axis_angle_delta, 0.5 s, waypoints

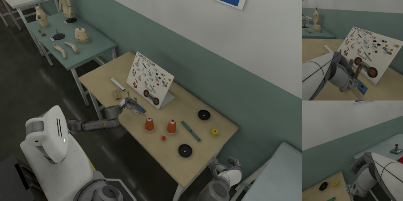R 561 -433 393, 51 57 -64, 74 -67 0, 40, tips 14 23 134, 25 78 136, 7 79 135, -11 43 71. L 600 241 121, 67 -37 -65, -49 -87 -1, 1, tips 16 -35 134, 18 -58 136, 7 -48 68, -11 -47 60. Base. Camera 113 -458 1192, 43 47 -77, 73 -68 0

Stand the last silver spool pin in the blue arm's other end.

right position: 0.0 0.0 0.0; rotation: -0.44 -0.60 0.67 0.1; gripper: 4.0; thumb: 0.0 0.0 0.0; index: 0.0 0.0 -0.1; ring: 0.0 0.0 0.0
left position: 3.9 -3.1 -0.9; rotation: 0.07 0.08 -0.99 1.0; gripper: 0.0; thumb: 0.1 -1.8 -0.6; index: 0.3 1.7 -0.6; middle: 0.0 0.0 0.0; ring: 0.0 0.0 0.0
base: 0.0 0.0 0.0
